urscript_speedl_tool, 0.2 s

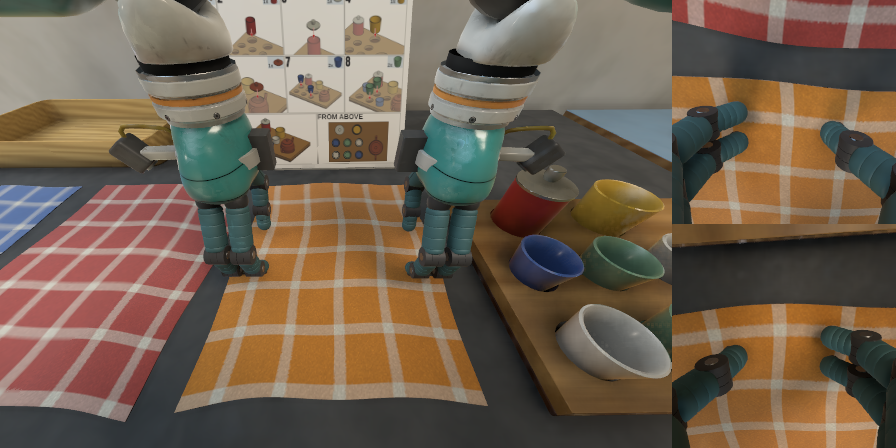R 97 209 174, -1 100 0, 0 0 -100, 50, tips 0 -34 145, 12 33 146, -12 33 146. L -95 208 175, 0 100 0, -1 0 100, 50, tips 0 34 145, 12 -33 147, -12 -33 146. Base. Head 0 46. Camera 1035, 0 72 70, 100 0 0

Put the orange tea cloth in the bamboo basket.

speedl(in_tool([0.001, -0.001, 0.006, 0.00, 0.00, 0.00]), a=5) # right
rq_move(153) # right
set_thumb([0.000, 0.000, 0.000]) # right
set_index([0.000, 0.000, 0.000]) # right
set_middle([0.000, 0.000, 0.000]) # right
speedl(in_tool([-0.001, 0.001, 0.008, 0.00, 0.00, 0.00]), a=5) # left
rq_move(154) # left
set_thumb([0.000, 0.000, 0.000]) # left
set_index([0.000, 0.000, 0.000]) # left
set_middle([0.000, 0.000, 0.000]) # left
set_base([0.000, 0.000, 0.00])
set_head([0.00, 0.00])
